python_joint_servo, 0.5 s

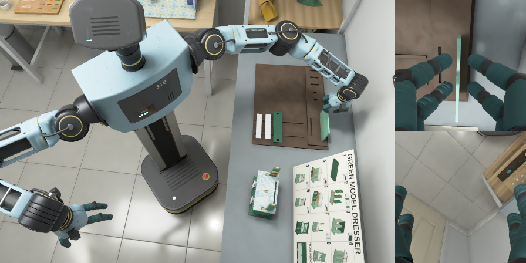R joints 46 103 -26 131 -70 99 125, 315 -354 438, 0 0 -100, 0 100 0, 112, tips 19 -66 131, 19 66 131, -19 66 131, -19 -66 131. L joints 40 72 -56 54 78 -75 -149, 375 647 155, -14 11 -98, 63 78 0, 16, tips 19 16 131, 19 -16 131, -19 -16 131, -19 16 131. Torso joints 863. Base. Camera 606 -94 1261, -38 17 -91, 55 83 -7
right.servo_j([0.796, 1.791, -0.458, 2.293, -1.220, 1.725, 2.188])
right.gripper.move(0.112)
right.move_thumb(0.019, -0.066, 0.131)
right.move_index(0.019, 0.066, 0.131)
right.move_middle(-0.019, 0.066, 0.131)
right.move_ring(-0.019, -0.066, 0.131)
left.servo_j([0.693, 1.252, -0.976, 0.935, 1.361, -1.313, -2.592])
left.gripper.move(0.016)
left.move_thumb(0.019, 0.016, 0.131)
left.move_index(0.019, -0.016, 0.131)
left.move_middle(-0.019, -0.016, 0.131)
left.move_ring(-0.019, 0.016, 0.131)
torso.move(0.863)
base.move(0.000, 0.000, 0.000)

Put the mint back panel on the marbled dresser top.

left.servo_j([0.666, 1.180, -0.985, 0.850, 1.349, -1.250, -2.627])
left.move_index(0.019, -0.017, 0.131)
left.move_middle(-0.019, -0.017, 0.131)
left.move_ring(-0.019, 0.017, 0.131)
